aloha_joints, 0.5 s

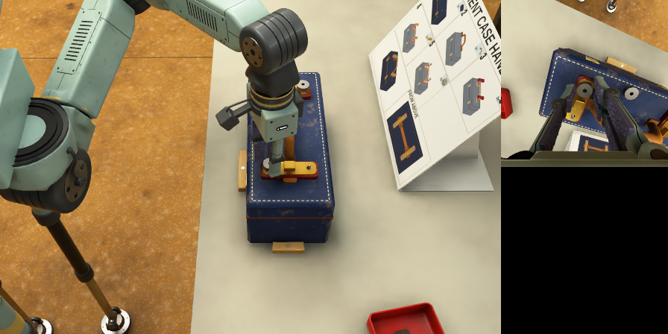R joints -71 113 67 119 58 97 109, 591 20 968, 0 0 -100, -27 96 0, 30. Torso joints 577. Base. Camera 521 -525 1639, 4 62 -78, 100 -8 -1
[-1.232, 1.979, 1.166, 2.079, 1.016, 1.692, 1.902, 0.25, 0.577, 0.000, 0.000, 0.000]

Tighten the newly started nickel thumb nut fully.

[-1.208, 1.923, 1.153, 2.089, 1.053, 1.731, 1.687, 0.15, 0.578, 0.000, 0.000, 0.000]
